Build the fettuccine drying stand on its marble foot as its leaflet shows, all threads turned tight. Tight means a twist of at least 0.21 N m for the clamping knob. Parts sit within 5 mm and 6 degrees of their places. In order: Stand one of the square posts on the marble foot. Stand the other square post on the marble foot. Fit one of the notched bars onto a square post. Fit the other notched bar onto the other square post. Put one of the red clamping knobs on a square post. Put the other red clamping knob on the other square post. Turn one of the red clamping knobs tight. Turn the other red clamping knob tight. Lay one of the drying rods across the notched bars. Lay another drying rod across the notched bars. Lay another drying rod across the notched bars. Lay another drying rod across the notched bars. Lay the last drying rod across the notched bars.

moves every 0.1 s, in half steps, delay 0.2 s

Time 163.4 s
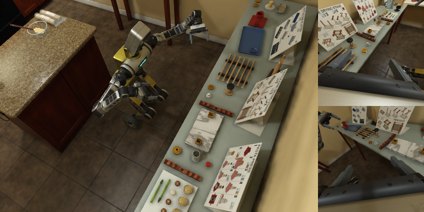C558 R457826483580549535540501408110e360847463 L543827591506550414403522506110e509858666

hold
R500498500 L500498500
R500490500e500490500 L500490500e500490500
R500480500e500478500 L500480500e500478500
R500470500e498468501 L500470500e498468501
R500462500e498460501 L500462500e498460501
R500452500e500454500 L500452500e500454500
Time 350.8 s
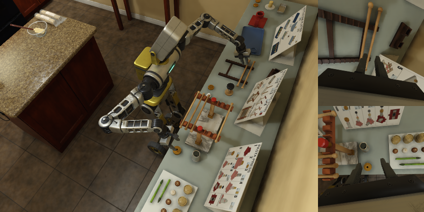C558 R493832387543589485467500406054e398791404 L630864563536591481580459457023e552794611

hold
L499500498
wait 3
L502526499500502500500
L502556499
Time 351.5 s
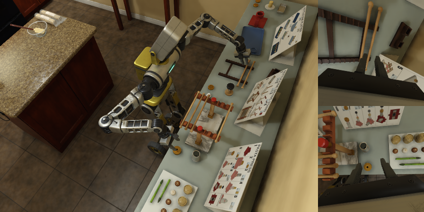C558 R493832387543589485467500406054e398791404 L630865563536591480580459457023e552794611

L503580501
L503588501
L503582501e525518473
L505566497
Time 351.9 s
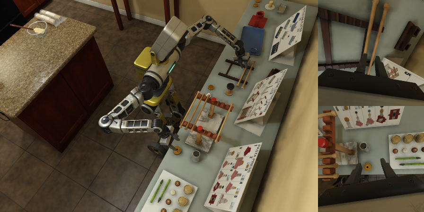C558 R493832387543589485467500406054e398791404 L631880563536591480580459456023e556797607

L509546495
L507532496
L506516499
hold
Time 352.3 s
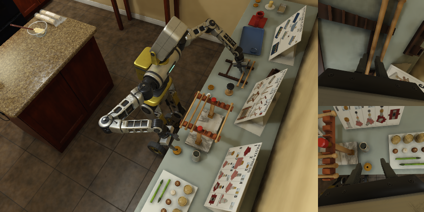C558 R493832387543589485467500406054e398791404 L632891562536591480580459456023e560800602

hold
hold
L500498500500500500477
hold
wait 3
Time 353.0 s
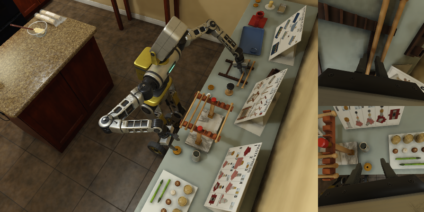C558 R493832387543589485467500406054e398791404 L632891562536591480580459456023e561801602

hold
hold
hold
L500488500
L500468500
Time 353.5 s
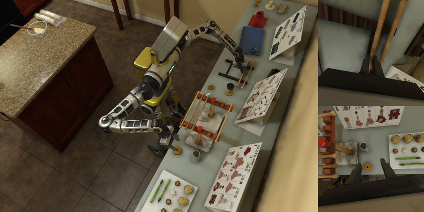C558 R493832387543589485467500406054e398791404 L632891562536591480580459456010e561801602

L499440498
L498416497
L496402490
L492396484
